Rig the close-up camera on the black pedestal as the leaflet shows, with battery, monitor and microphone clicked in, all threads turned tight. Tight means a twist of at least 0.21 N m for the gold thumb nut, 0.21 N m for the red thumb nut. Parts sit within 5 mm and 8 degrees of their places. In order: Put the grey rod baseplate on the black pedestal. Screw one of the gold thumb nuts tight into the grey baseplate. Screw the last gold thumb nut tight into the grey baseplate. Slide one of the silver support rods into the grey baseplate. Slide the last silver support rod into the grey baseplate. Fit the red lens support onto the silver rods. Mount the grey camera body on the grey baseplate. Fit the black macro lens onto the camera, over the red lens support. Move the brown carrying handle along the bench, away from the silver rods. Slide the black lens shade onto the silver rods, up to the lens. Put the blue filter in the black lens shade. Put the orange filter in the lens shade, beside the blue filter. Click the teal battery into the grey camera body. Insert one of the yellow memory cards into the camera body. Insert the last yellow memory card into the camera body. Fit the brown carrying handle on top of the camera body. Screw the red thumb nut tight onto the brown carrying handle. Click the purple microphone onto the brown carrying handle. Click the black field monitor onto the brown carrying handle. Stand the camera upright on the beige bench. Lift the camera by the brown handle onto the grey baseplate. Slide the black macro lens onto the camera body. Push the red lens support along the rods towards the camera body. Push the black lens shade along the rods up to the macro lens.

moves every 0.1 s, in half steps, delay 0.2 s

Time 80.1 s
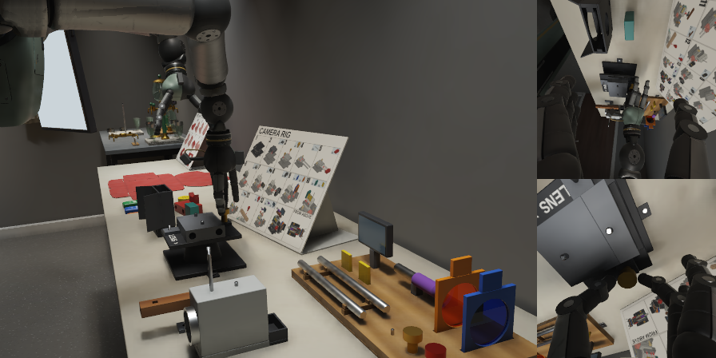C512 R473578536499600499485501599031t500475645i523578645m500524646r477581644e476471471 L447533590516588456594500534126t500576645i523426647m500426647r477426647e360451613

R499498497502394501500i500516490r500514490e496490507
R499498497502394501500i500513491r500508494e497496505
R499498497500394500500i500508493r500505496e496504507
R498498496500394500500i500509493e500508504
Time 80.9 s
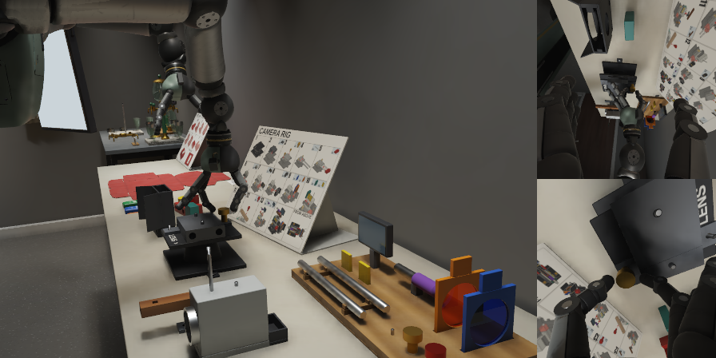C512 R473578536498600499402498481034t500474645i523601630m500525646r477596635e475468472 L447533590516588456594500534126t500576645i523426647m500426647r477426647e360451613

R499498497500478500500r500504496
hold
Rr500502498
Rt500501500m500499500r500505496
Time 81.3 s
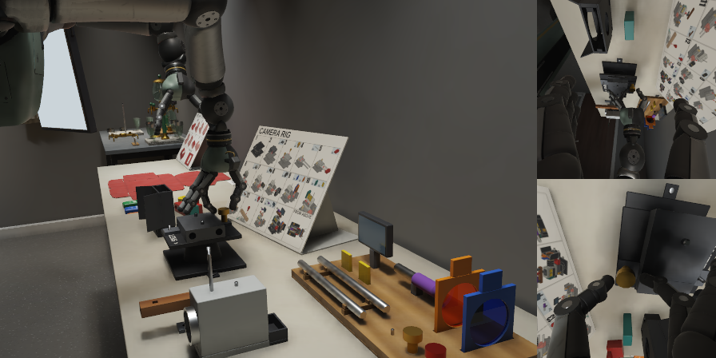C512 R473578536498600499416498446034t500474645i523603629m500525646r477598633e475468472 L447533590516588456594500534126t500576645i523426647m500426647r477426647e360451614

Rt500504500m500496500
R498498496500502500500
Rt500504500m500496500
R499500497500502500500t500504500m500496500
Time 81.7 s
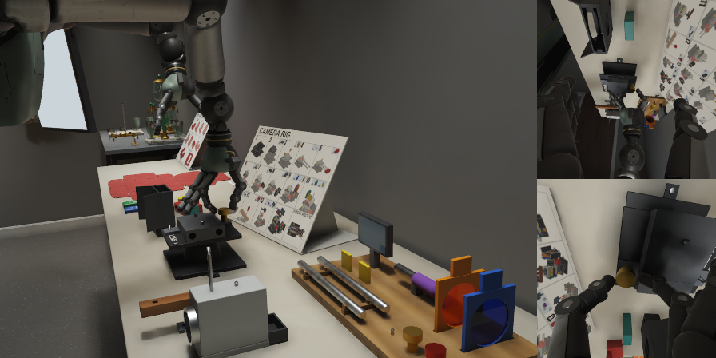C512 R473578536498600499415498447029t500476645i523603629m500523646r477601631e475468472 L447533590516588456594500534126t500576645i523426647m500426647r477426647e360451614

Rt500499500m500496500
R498498496500508500500t500502500m500498500
R498498496500546500500t500506498i500496504m500491497r500499501
R498498496500584500500t500511496i500494505m500486494r500495504
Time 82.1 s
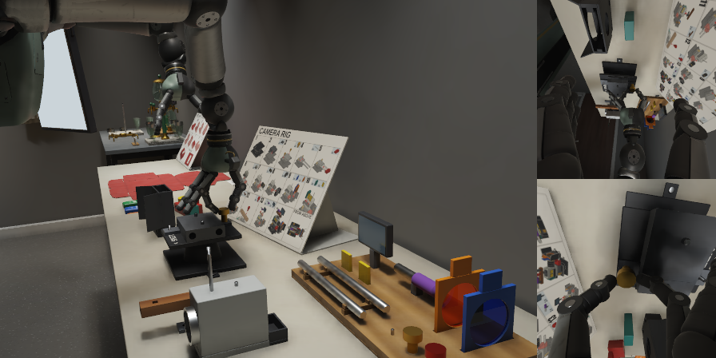C512 R473578536499600499411498454026t500477645i523603629m500520646r477601630e475468472 L447533590516588456594500534126t500576645i523426647m500426647r477426647e360451614

R498500496498602499500t500512496i500494505m500484494r500492506
R498500496498606499500t500512496i500494505r500493506
R498498496500606500500i500494505r500494505
R498498496500606500500i500493505m500485495r500493504e501522498
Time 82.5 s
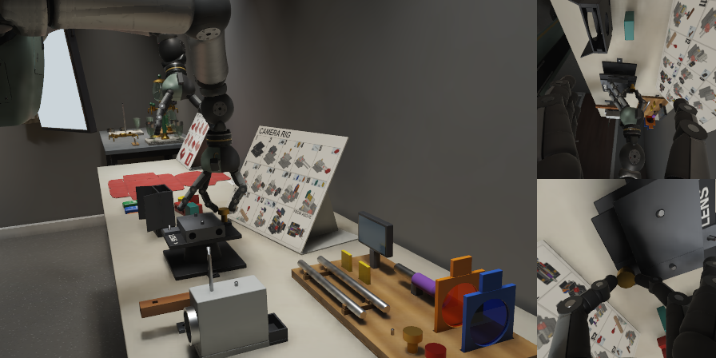C512 R473578537499600499402499517022t500479644i523597634m500519645r477595636e477475470 L447533590516588456594500534126t500576645i523426647m500426647r477426647e360451614

R498498496498604499500i500494504e495504504
R498498496498604499500i500496503r500497502e495500509
R498498496498608499500i500495503m500484494e495502504
R498500496500606500500e498506503
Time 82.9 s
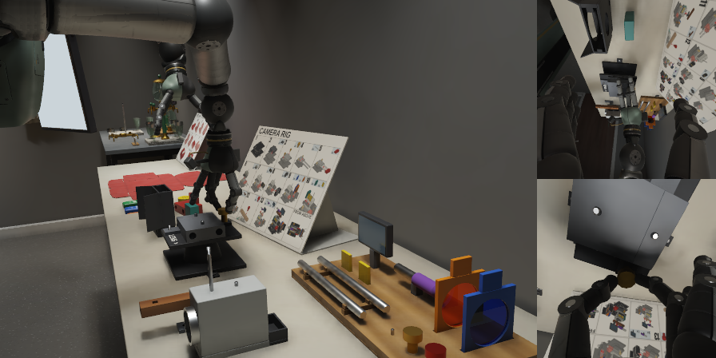C512 R473578537499600499444500583022t500479644i523590639m500519646r477585642e477477469 L447533590516588456594500534126t500576645i523426647m500426647r477426647e360451613

R498500496501606498500i500498501e499502506
R502500497499606497500i500498501e496506502
R505500496498606499500t500508498i500497501m500483494e496506502
R506502494500602500500t500504499i500498501m500488496
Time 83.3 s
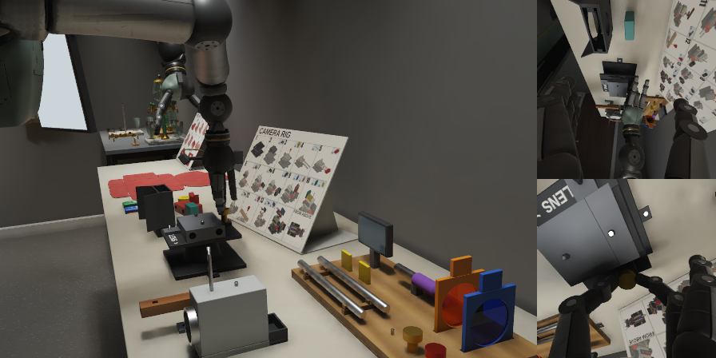C512 R472577537499600499520501598019t500482643i523586642m500518645r477586642e477478469 L446533590516588456594500534126t500576645i523426647m500426647r477426647e360451613

R503506490498576499500t500501500m500494499r500505497
R502508489498552499500m500494499e496514502
R500508488498538499500t500501500m500493498r500505496
R498498496500496500500t500502500m500491498
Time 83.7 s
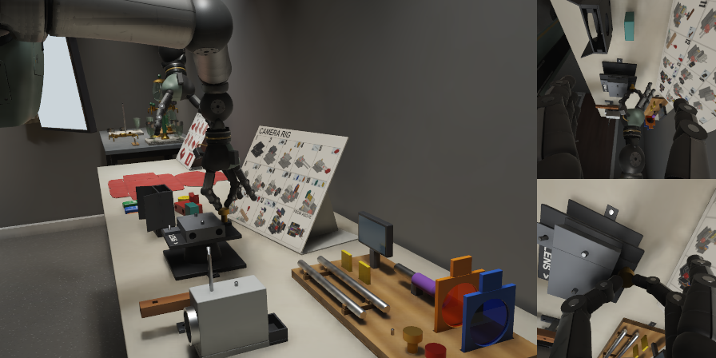C512 R473576538499600500571501570012t500486642i523584642m500515644r477589640e477480469 L447533590516588456594500534126t500576645i523426647m500426647r477426647e360451613

Rt500503500m500490497r500500499
Rt500504499i500499500m500489496r500495503
R498500496500498500500t500505498m500488495r500493504
R498500496i500498501r500493504
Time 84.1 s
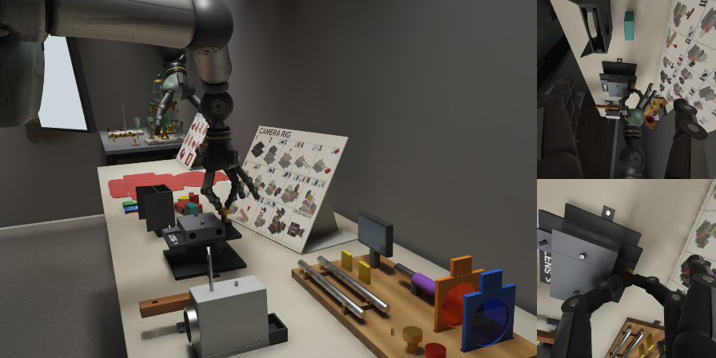C512 R473576537499600500570501571011t500486643i523584643m500514645r477590639e477479469 L447533590516588456594500534126t500576645i523426647m500426647r477426647e360451613

Ri500497501r500494503
Rt500501499i500502499m500492497r500501499
R498500496500494500500t500494501i500513492m500502500r500511493e496494507
R496500495500462500500t500489502i500519488m500510502r500514491e494476510
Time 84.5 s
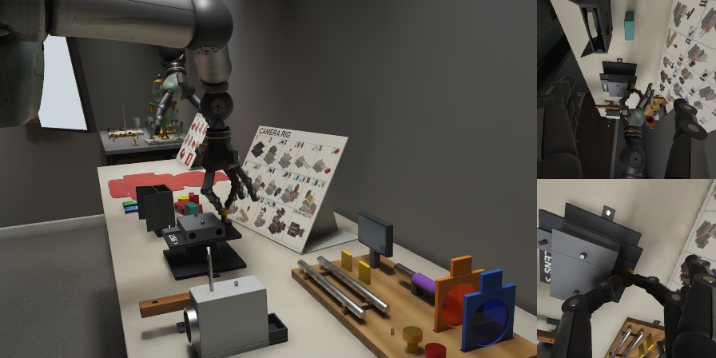C512 R473576538499600500570501571011t500486643i523581643m500514645r477583642e477479469 L447533590516588456594500534126t500576645i523426647m500426647r477426647e360451613

R497502493500426500500t500487502i500517487m500511502r500513491
R499502495503410499500t500488502m500512502r500509493
R499502495503404499500t500494501m500505501r500507495
R501502494501406498500t500498500i500502498m500501500
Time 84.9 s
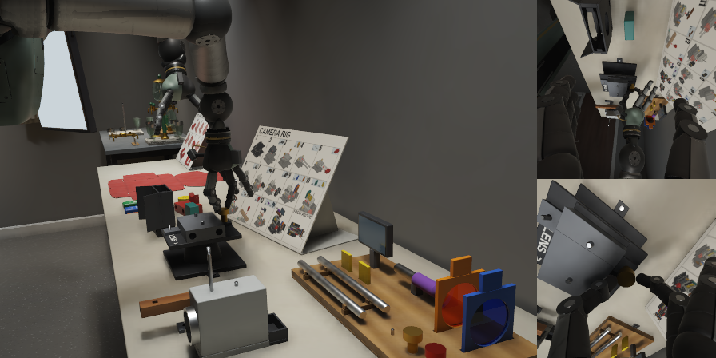C512 R473577537499600500531500595031t500475644i523599632m500524646r477598633e477474470 L447533590516588456594500534126t500576645i523426647m500426647r477426647e360451614

R500502496500404500500i500502498
R500500496500404500500
R499500495500404500500
R498500496501404498500i500502498e493490508
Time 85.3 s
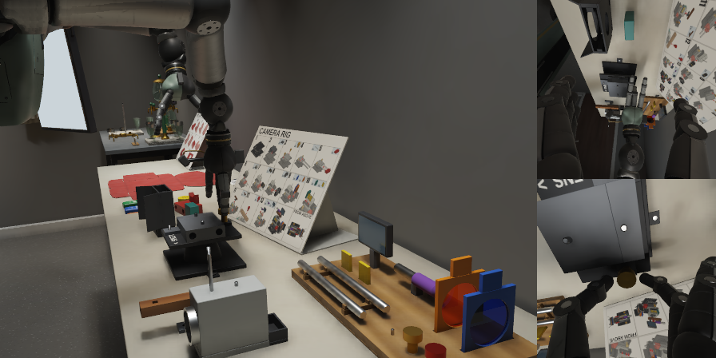C512 R473578536499600500460500592035t500473645i523597634m500525647r477602629e476469471 L447533590516588456594500534126t500576645i523426647m500426647r477426647e360451614

R499500497501410498500
R499500497500442500500e500502504
R499502497500478500500
hold
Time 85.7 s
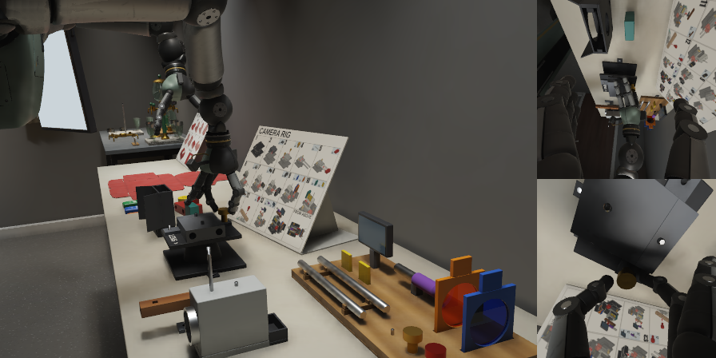C512 R473578536499600500415499552035t500473644i523596635m500525647r477602630e475467472 L447533590516588456594500534126t500576645i523426647m500426647r477426647e360451613

hold
hold
R497498498t500502500i500507494m500497500
Rt500506500m500495500
R498498499500502500500t500509500
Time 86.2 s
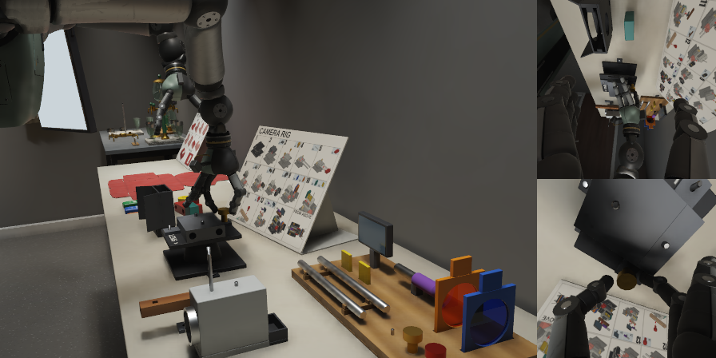C512 R473579536500600500414500551034t500473644i523596635m500525646r477602630e475468472 L447533590516588456594500534126t500576645i523426647m500426647r477426647e360451613

R499498497500504500500t500504500m500495500
R499498497500508500500t500499500m500495500
R498500496500514500500t500501500m500499500
R498500496500518500500t500518493i500501499m500476489r500499501
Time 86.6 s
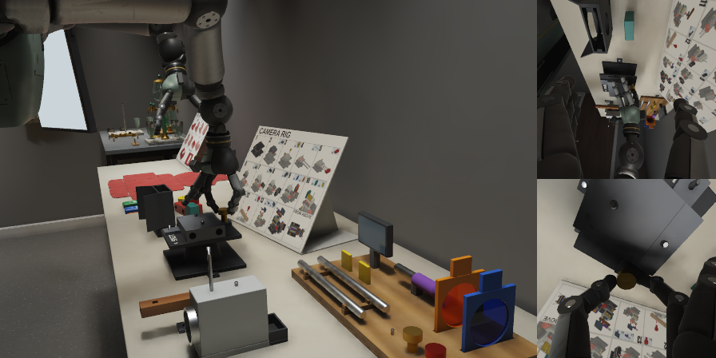C512 R473579536499600500416500554026t500477645i523600632m500520647r477602630e475468472 L447533590516588456594500534126t500576645i523426647m500426647r477426647e360451613

R499498497500518500500t500533484i500498502m500456472r500496504
R499498497502518501500t500542474i500495504m500446455r500493506
R499498497502518501500t500540474i500493505m500447456r500493506
R497496498500518500500t500540474i500493505m500447456r500493505
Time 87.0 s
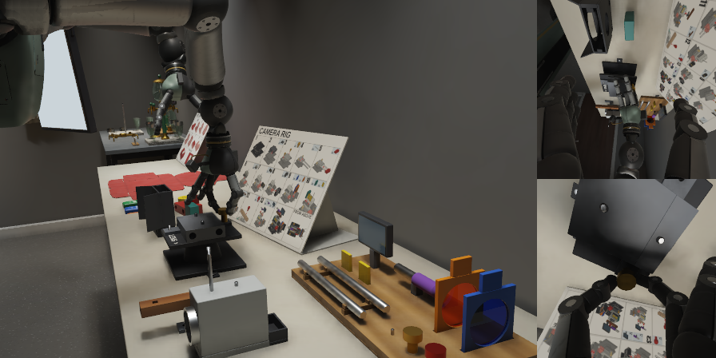C512 R473579536499600500424499565021t500480644i523598634m500518646r477599632e476470471 L447533590516588456594500534126t500576645i523426647m500426647r477426647e360451613

R497496498500518500500i500493505m500446456r500493505
R497496498500518500500t500539475i500493504
R497496498501518498500i500493504r500494504
R497496498501514498500
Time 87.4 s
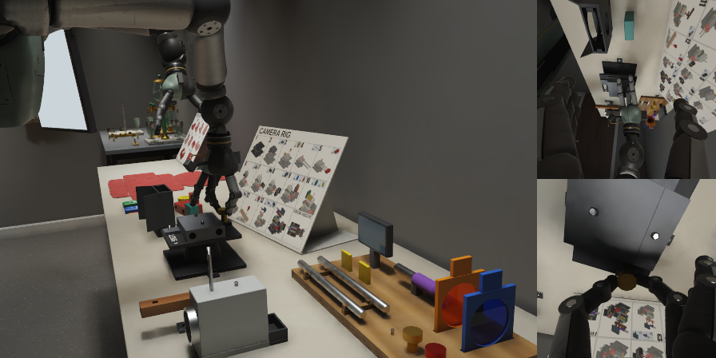C512 R473579536499600500433499574020t500481644i523589640m500518646r477591639e476471471 L447533590516588456594500534126t500576645i523426647m500426647r477426647e360451613

R497496498500510500500i500494503r500496503
R498496499500508500500
R498496499500506500500
R497496498500506500500i500496502r500502499
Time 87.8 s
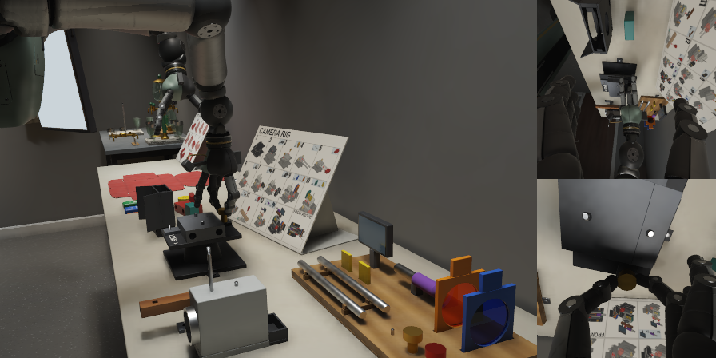C512 R473579536499600500439499579020t500481644i523581644m500518646r477586642e477472470 L447533590516588456594500534126t500576645i523426647m500426647r477426647e360451613

R497496498500508500500
R498496499500508500500
R498496499500508500500
R497496498501508498500
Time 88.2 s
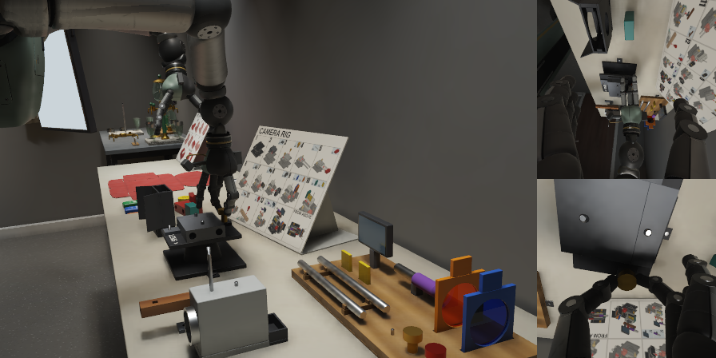C512 R473579536499600500442499582020t500481644i523579645m500518646r477587641e477473470 L447533590516588456594500534126t500576645i523426647m500426647r477426647e360451613

R498496499501508498500
R498496499500506500500
R498496499500506500500
R498496499500508500500
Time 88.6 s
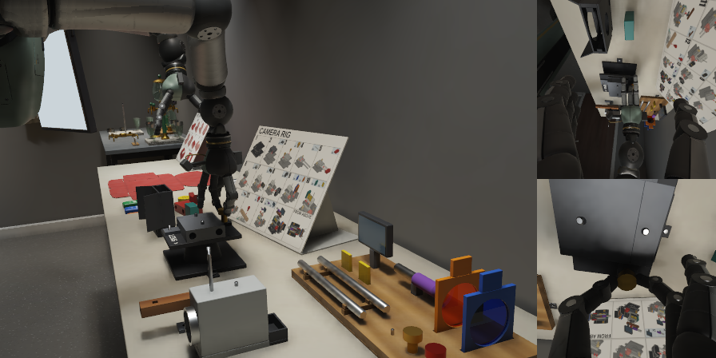C512 R473579536499600500446499584020t500481644i523578645m500518646r477587641e477473470 L447533590516588456594500534126t500576645i523426647m500426647r477426647e360451613

R498496499500508500500
R498496499501508498500
R498496499501508498500
R498496499500508500500
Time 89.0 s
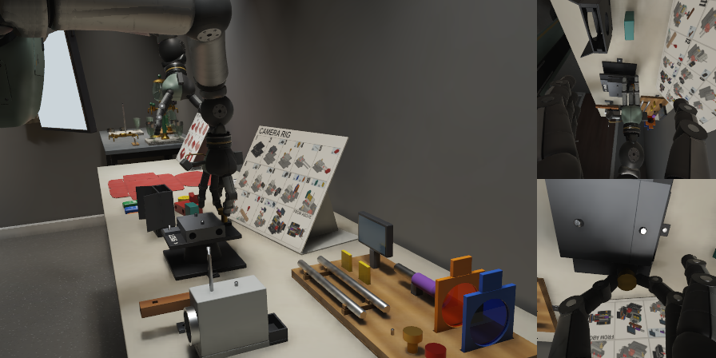C512 R473579536499600500450499587020t500481644i523578645m500518646r477587641e477474470 L447533590516588456594500534126t500576645i523426647m500426647r477426647e360451613

R498496499500508500500
R498496499500508500500
R498496499500508500500
R498496499501508498500
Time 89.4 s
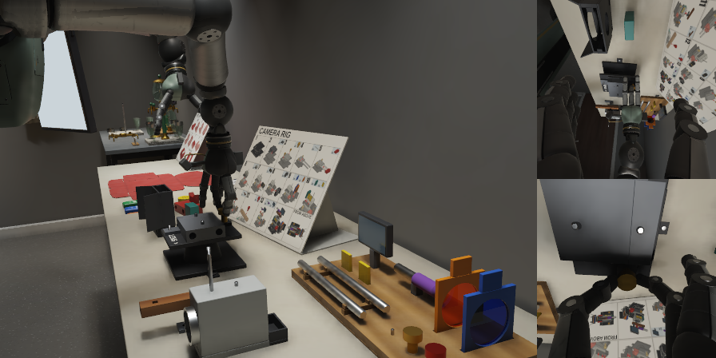C512 R473579536499600500454499589020t500481644i523578645m500518646r477587641e477474470 L447533590516588456594500534126t500576645i523426647m500426647r477426647e360451613

R499496497501508498500
R501496498500506500500
R501496498500508500500
R501496498501514498500
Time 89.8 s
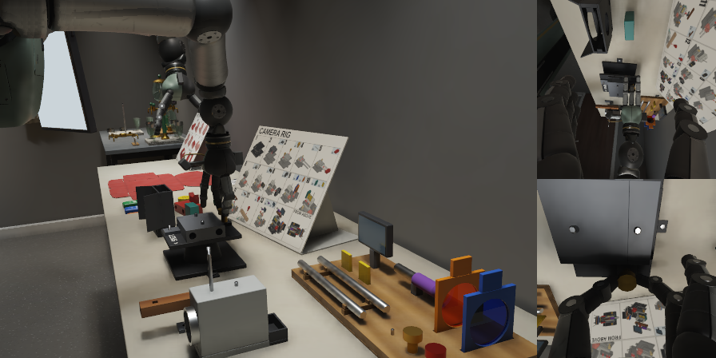C512 R473579536499600500457499590020t500481644i523578645m500518646r477587641e477474470 L447533590516588456594500534126t500576645i523426647m500426647r477426647e360451613

R501496498501516498500
R501496498498514499500
R501496498498510499500
R501496498501508498500
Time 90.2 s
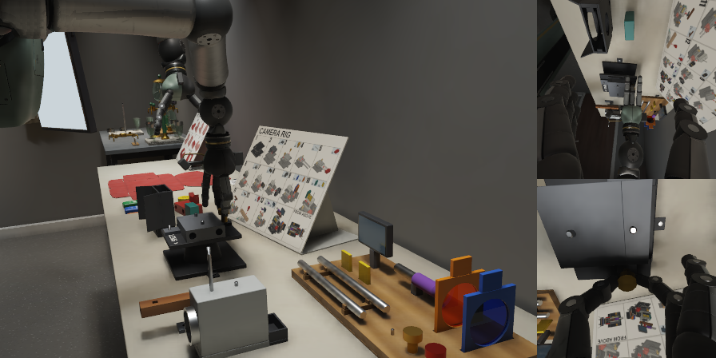C512 R473579536499600500465500594020t500481644i523578645m500518646r477587641e477475469 L447533590516588456594500534126t500576645i523426647m500426647r477426647e360451613

R501496498501508498500
R501496498500510500500
R501496498500510500500
R501496498500508500500
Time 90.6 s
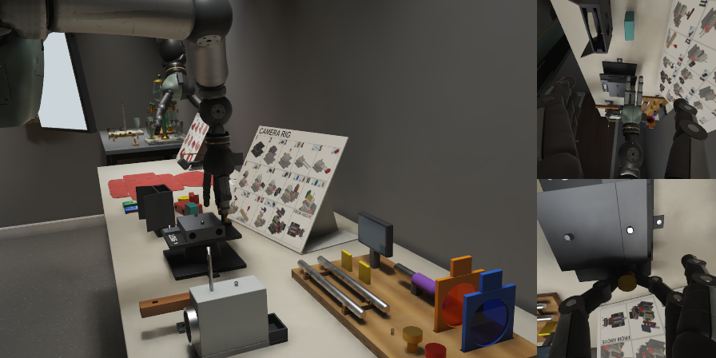C512 R473579536499600500470500595020t500481644i523578645m500518646r477587641e477476469 L447533590516588456594500534126t500576645i523426647m500426647r477426647e360451613

R501496498501508498500
R501496498501508498500
R501496498500508500500
R501496498500508500500
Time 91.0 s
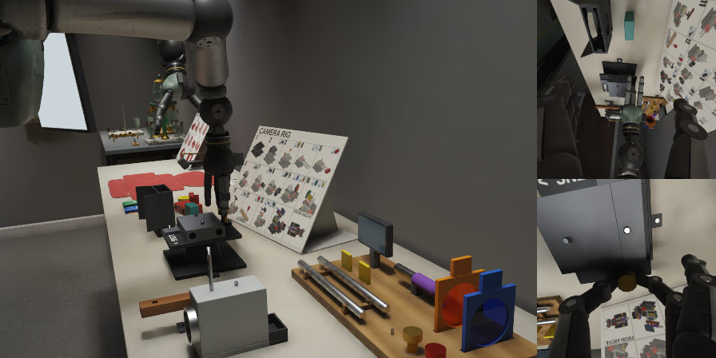C512 R473579536499600500474499597020t500481644i523578645m500518646r477587641e477476469 L447533590516588456594500534126t500576645i523426647m500426647r477426647e360451613

R501496498499510497500
R503496499499510497500
R503496499500508500500
R504496498500508500500
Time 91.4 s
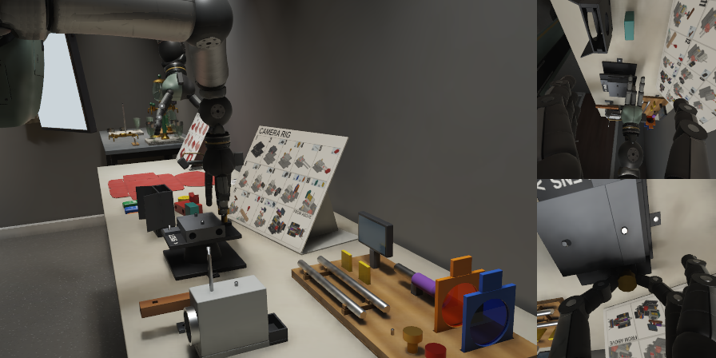C512 R473579536499600500479500598020t500481644i523578645m500518646r477587641e477477469 L447533590516588456594500534126t500576645i523426647m500426647r477426647e360451613

R504496498501508498500
R503496499501510498500
R504496498500510500500
R504496498500508500500
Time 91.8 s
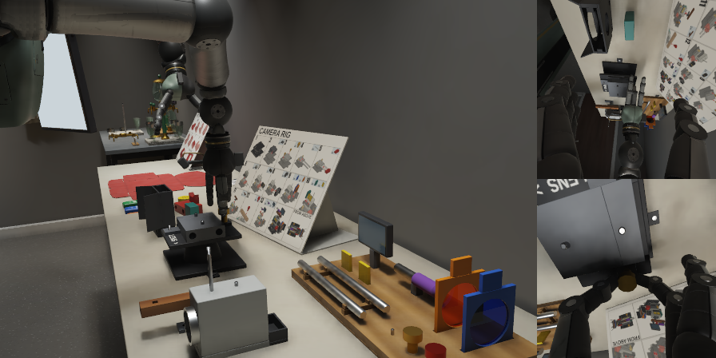C512 R473579536499600500484499599020t500481644i523578645m500518646r477587641e477477469 L447533590516588456594500534126t500576645i523426647m500426647r477426647e360451613

R504496498499508497500
R504496498499510497500
R504496498501510498500
R505496499501508498500
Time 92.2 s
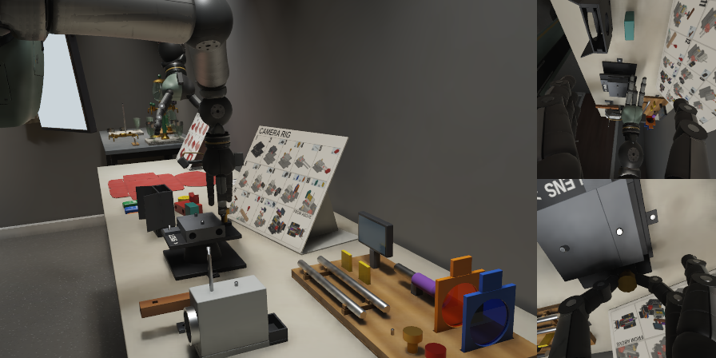C512 R472579536499600500488500599019t500481643i523578645m500518646r477587641e477478469 L447533590516588456594500534126t500576645i523426647m500426647r477426647e360451613

R507496497500508500500
R507496497500514500500
R507496497499518497500
R507496497499520497500
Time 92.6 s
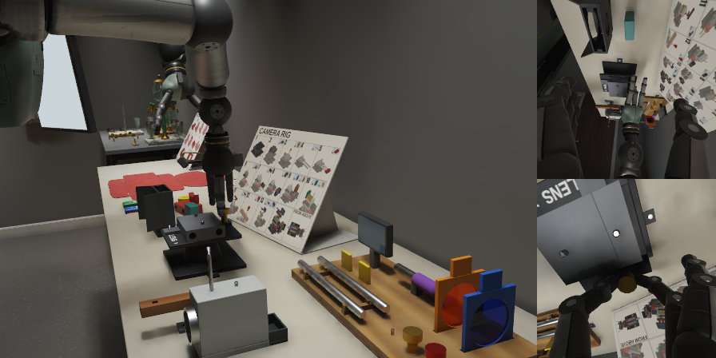C512 R472579536498600500494500600019t500481643i523578645m500517645r477587641e478478468 L447533590516588456594500534126t500576645i523426647m500426647r477426647e360451613

R508496498501520498500
R509496496501516498500
R512496496499510497500
R512496496498508499500
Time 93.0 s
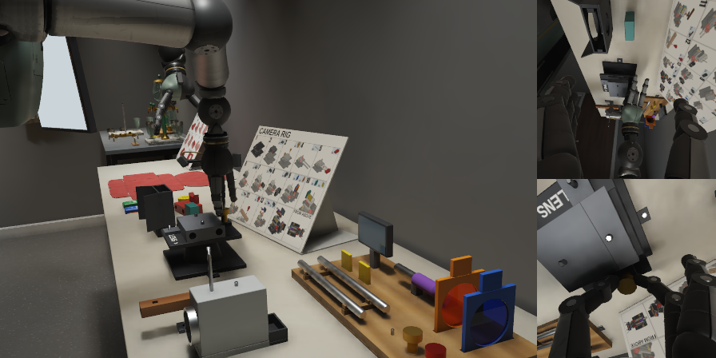C512 R472579537499600501506499600017t500482643i523578645m500516645r477587641e478480468 L446533590516588456594500534126t500576645i523426647m500426647r477426647e360451613

R512496496499508497500
R513496494499506497500t500537477m500449457
R513496494501508498500
R513496494501514498500
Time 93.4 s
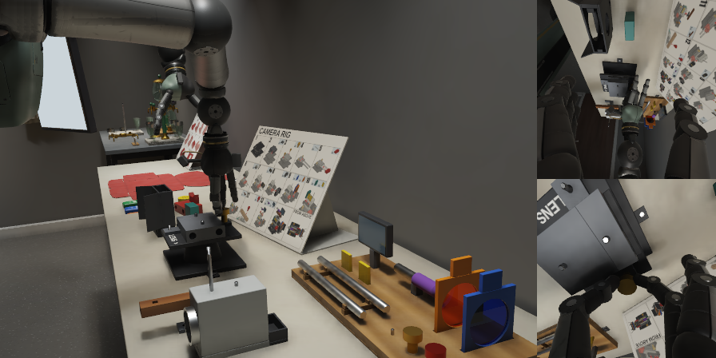C512 R471579537499600500510500599016t500482643i523578645m500516645r477587641e477480469 L446533590516588456594500534126t500576645i523426647m500426647r477426647e360451613

R513496494499516497500t500536478m500450458
R513496494498512499500
R499498497500498500500
hold
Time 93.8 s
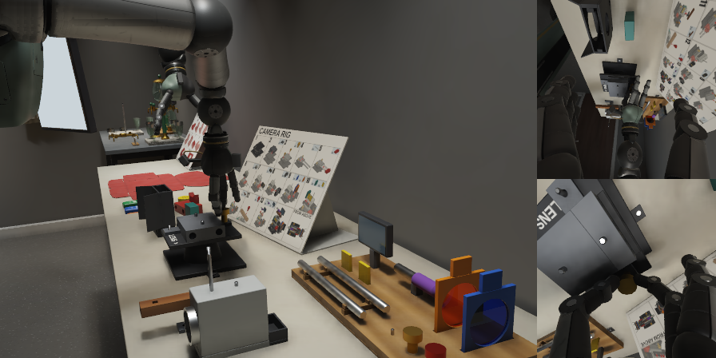C512 R472579537498600500517500599017t500482643i523578645m500516645r477587641e477481468 L447533590516588456594500534126t500576645i523426647m500426647r477426647e360451613

hold
hold
hold
Rt500526487m500460475
